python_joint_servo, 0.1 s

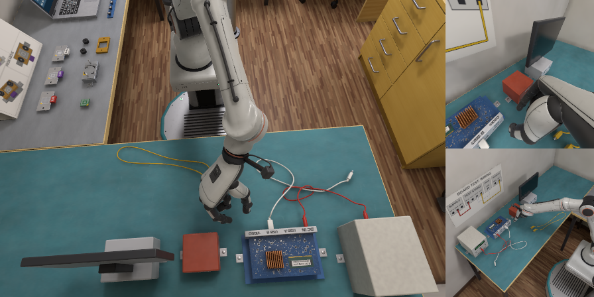R joints -15 24 99 -53 46 110, 739 105 106, 33 31 -89, 37 -91 -18, 21, tips 21 33 177, 22 90 178, 9 62 105, -14 57 93, -31 55 85. Torso joints 465. Base. Camera 885 90 841, -44 -1 -90, 7 100 -4
arm.servo_j([-0.262, 0.411, 1.732, -0.929, 0.799, 1.922])
arm.gripper.move(0.021)
arm.move_thumb(0.021, 0.033, 0.177)
arm.move_index(0.022, 0.090, 0.178)
arm.move_middle(0.009, 0.062, 0.105)
arm.move_ring(-0.014, 0.057, 0.093)
arm.move_little(-0.031, 0.055, 0.085)
torso.move(0.465)
base.move(0.000, 0.000, 0.000)

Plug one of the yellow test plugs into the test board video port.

arm.servo_j([-0.230, 0.343, 1.853, -0.965, 0.648, 1.955])
arm.gripper.move(0.011)
arm.move_thumb(0.021, 0.040, 0.177)
arm.move_index(0.022, 0.087, 0.178)
arm.move_ring(-0.014, 0.057, 0.094)
arm.move_little(-0.030, 0.056, 0.084)
